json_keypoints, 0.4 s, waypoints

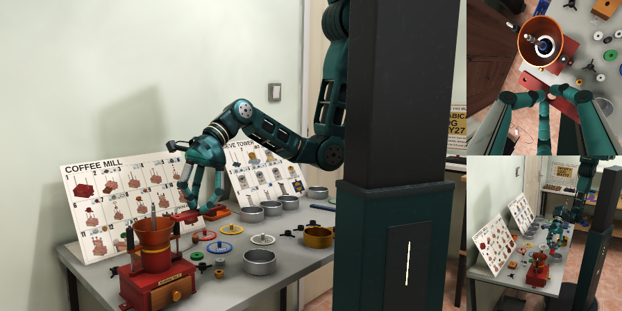R 23 424 223, -13 28 -95, 39 -87 -31, 15, tips 0 -6 147, 17 10 153, -18 10 153. Base. Camera -766 576 481, 94 -29 -18, -30 -95 -2
{"arm": {"points": [38.4, 390.6, 336.7, 15.9, 439.4, 228.1, 29.5, 409.5, 217.3], "thumb": [0.0, -6.3, 147.0], "index": [17.0, 9.8, 153.1], "middle": [-18.1, 10.4, 152.8]}, "base": [0.0, 0.0, 0.000]}

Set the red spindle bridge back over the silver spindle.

{"arm": {"points": [56.5, 456.5, 380.5, 37.3, 499.1, 269.6, 45.1, 481.6, 263.3], "thumb": [0.0, -6.7, 147.2], "index": [-1.0, -0.2, 142.9], "middle": [-0.1, 0.5, 142.8]}, "base": [0.1, 0.0, 0.000]}
